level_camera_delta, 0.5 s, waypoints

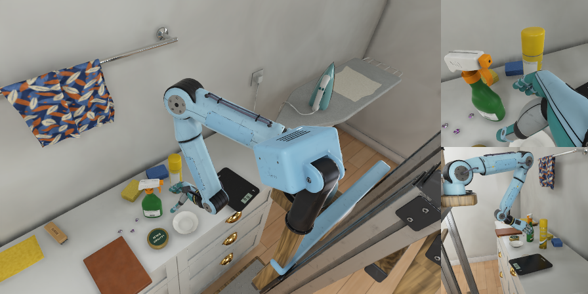R -130 1011 704, -68 73 -7, -12 -2 99, 84, tips 15 -1 125, 21 96 126, 4 100 125, -13 98 122, -28 99 105. Camera 1137, 4 70 71, 100 -6 0

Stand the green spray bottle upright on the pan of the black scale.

R495496518499505503498t500499499i500500499m500498500r500499500l500498501
